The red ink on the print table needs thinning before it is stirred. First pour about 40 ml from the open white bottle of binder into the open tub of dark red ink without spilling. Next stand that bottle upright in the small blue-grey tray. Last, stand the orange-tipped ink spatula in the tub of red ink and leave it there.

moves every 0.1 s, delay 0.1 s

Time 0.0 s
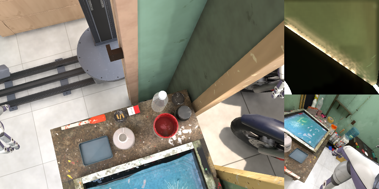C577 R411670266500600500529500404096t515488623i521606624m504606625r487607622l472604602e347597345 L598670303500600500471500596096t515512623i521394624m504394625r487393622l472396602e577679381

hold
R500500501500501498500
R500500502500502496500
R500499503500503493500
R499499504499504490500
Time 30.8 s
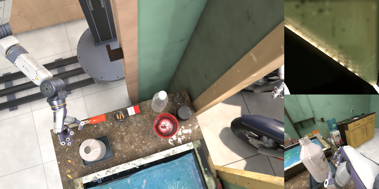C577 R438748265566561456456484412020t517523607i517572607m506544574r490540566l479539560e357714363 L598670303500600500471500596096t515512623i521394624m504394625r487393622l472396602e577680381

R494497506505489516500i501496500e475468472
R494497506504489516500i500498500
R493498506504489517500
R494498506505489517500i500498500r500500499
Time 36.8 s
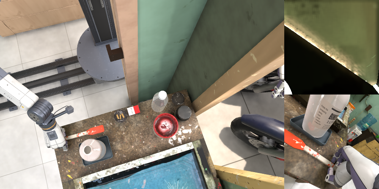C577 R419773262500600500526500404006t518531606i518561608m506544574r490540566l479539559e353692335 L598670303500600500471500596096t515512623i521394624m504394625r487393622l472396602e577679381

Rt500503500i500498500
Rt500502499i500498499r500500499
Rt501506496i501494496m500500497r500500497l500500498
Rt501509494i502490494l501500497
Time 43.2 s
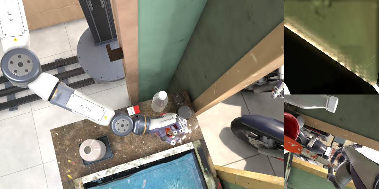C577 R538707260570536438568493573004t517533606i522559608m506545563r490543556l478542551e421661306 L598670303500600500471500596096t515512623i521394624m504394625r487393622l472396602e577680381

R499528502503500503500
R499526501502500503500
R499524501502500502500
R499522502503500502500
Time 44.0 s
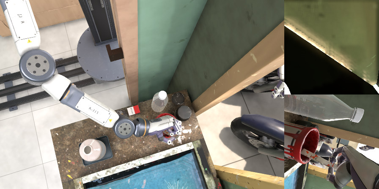C577 R537726261567545441569492572004t517533606i522559608m506545563r490543556l478542551e427670310 L598670303500600500471500596096t515512623i521394624m504394625r487393622l472396602e577680381

R499512501
R500510501501500501500
R500508501501500501500
R500506501501500501500
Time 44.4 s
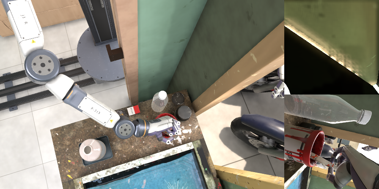C577 R537730261567546442569491572004t518533606i522559608m506545563r490543556l478542551e428672311 L598670303500600500471500596096t515512623i521394624m504394625r487393622l472396602e577680381

R499503500
hold
hold
hold
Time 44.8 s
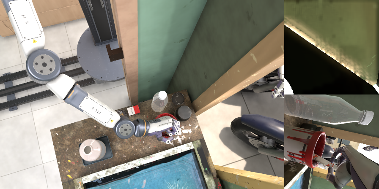C577 R537731261567547442569491572004t518533607i522559608m506545563r490543556l478542551e429672311 L598670303500600500471500596096t515512623i521394624m504394625r487393622l472396602e577680381

Rt501505498i499493496
Rt499500500i500499500
Rt500498500i500502500
Rt500495500i501504500
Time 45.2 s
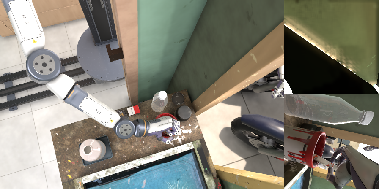C577 R537731261567547442569491572005t518532607i522559609m506545563r490543556l478542551e429672311 L598670303500600500471500596096t515512623i521394624m504394625r487393622l472396602e577680381

Rt500490499i500512499m500499503r500499502l500499501
Rt499488499i498515499m500500506r500498504l500499504
Rt499491500i496511499m500500506r500499503l500499503
Rt499496500i497504500m500500506r500499506l501499505
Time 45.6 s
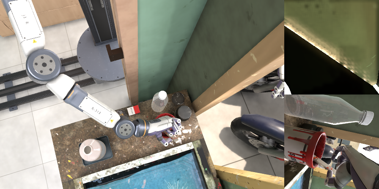C577 R537731261567547442569491572022t517521606i521573608m506544567r490541559l478541553e429672311 L598670303500600500471500596096t515512623i521394624m504394625r487393622l472396602e577680381

Ri497500500m500499505l500500503
Rm500499504r500499505l500500503
Ri498500500m500500503r500500502l500500502
Rr500500502
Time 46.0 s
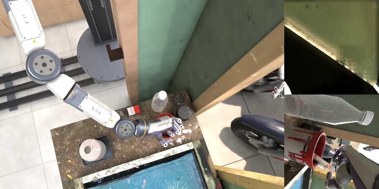C577 R537731261567547442569491572025t517519606i517574607m506543573r490540565l478540557e429672311 L598670303500600500471500596096t515512623i521394624m504394625r487393622l472396602e577680381

Rr500500501
hold
R498499502l501499501
R494496505
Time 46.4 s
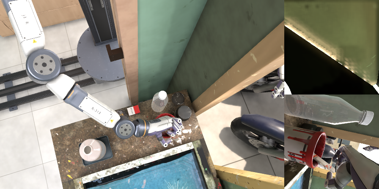C577 R537731262567547442569491572025t517519606i516574608m506544574r490540566l478540559e429672311 L598670303500600500471500596096t515512623i521394624m504394625r487393622l472396602e577680381

R488491509
R483487514
R479481516
R476473517
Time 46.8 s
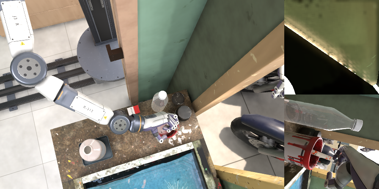C577 R530726267566547442569491572025t517519606i516574608m506544574r490540566l479539559e416668307 L598670303500600500471500596096t515512623i521394624m504394625r487393622l472396602e577680381

R475468517
R476465517
R476464516
R476464515
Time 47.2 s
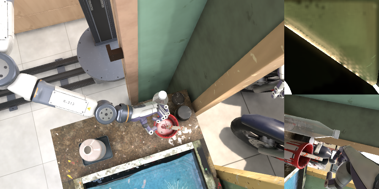C577 R520712274567547442569491572025t517519606i516574608m506544574r490540566l479539559e400657303 L598670303500600500471500596096t515512623i521394624m504394625r487393622l472396602e577680381

R477466514
R480469513
R483473511
R487479508
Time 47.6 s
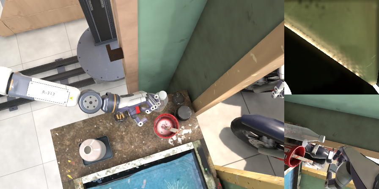C577 R512700279567547442569491572025t517519606i516574608m506544574r490540566l479539559e391649303 L598670303500600500471500596096t515512623i521394624m504394625r487393622l472396602e577680381

R491486505
hold
hold
R501501500
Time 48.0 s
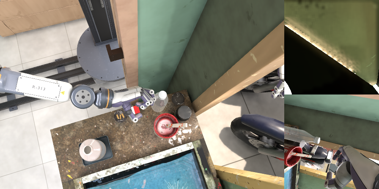C577 R509695281567547442569491572025t517519606i516574608m506544574r490540566l479539559e386643304 L598670303500600500471500596096t515512623i521394624m504394625r487393622l472396602e577680381

hold
hold
hold
hold
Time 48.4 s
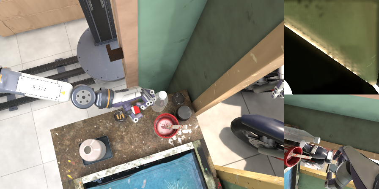C577 R509695281567547442569491572025t517519606i516574608m506544574r490540566l479539559e386643304 L598670303500600500471500596096t515512623i521394624m504394625r487393622l472396602e577680381

R500500500
hold
hold
hold
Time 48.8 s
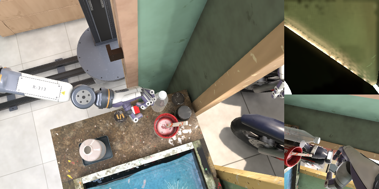C577 R509695281567547442569491572025t517519606i516574608m506544574r490540566l479539559e386643304 L598670303500600500471500596096t515512623i521394624m504394625r487393622l472396602e577680381

hold
hold
hold
hold
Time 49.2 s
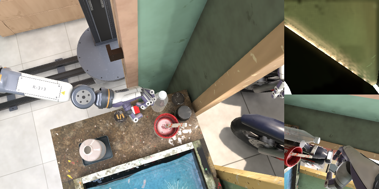C577 R509695281567547442569491572025t517519606i516574608m506544574r490540566l479539559e386643304 L598670303500600500471500596096t515512623i521394624m504394625r487393622l472396602e577680381

hold
hold
hold
hold
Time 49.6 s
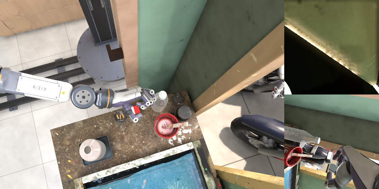C577 R509695281567547442569491572025t517519606i516574608m506544574r490540566l479539559e386643304 L598670303500600500471500596096t515512623i521394624m504394625r487393622l472396602e577680381

hold
hold
hold
hold
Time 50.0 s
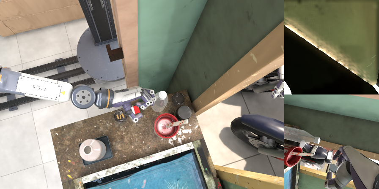C577 R509695281567547442569491572025t517519606i516574608m506544574r490540566l479539559e386643304 L598670303500600500471500596096t515512623i521394624m504394625r487393622l472396602e577680381

hold
hold
hold
hold
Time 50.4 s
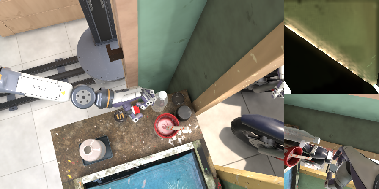C577 R509695281567547442569491572025t517519606i516574608m506544574r490540566l479539559e386643304 L598670303500600500471500596096t515512623i521394624m504394625r487393622l472396602e577680381

done
